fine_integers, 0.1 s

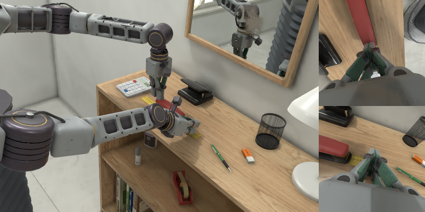R 719 331 32, 61 60 -51, 70 -71 0, 0. L 579 475 63, 3 -2 -100, -70 -71 -1, 0. Camera 643 -643 753, -4 83 -55, 99 9 7
71897,33052,3237,-22670,-9245,-12807,0,57918,47475,6313,29006,-11933,605,0

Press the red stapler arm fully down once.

71815,32994,2744,-22777,-9250,-12656,0,57764,47606,3776,29077,-11918,188,0
